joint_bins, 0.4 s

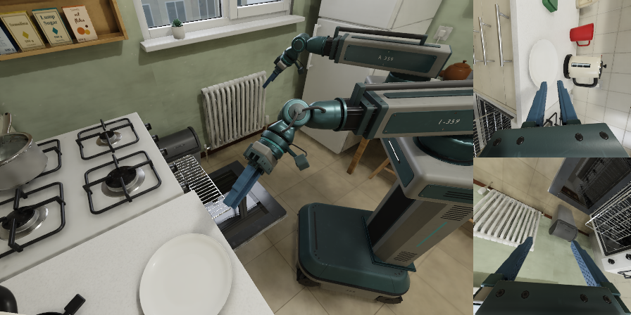R joints 20 4 11 0 -56 0, 565 -356 971, 52 -19 -83, 34 94 -1, 80. L joints 14 3 20 -49 -52 -28, 571 443 1046, 46 72 -52, 27 44 86, 20. Torso joints 680. Camera 493 714 1441, 17 -71 -68, -98 -21 -2

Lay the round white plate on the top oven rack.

128 128 128 128 128 128 255 128 128 128 128 128 128 65 96
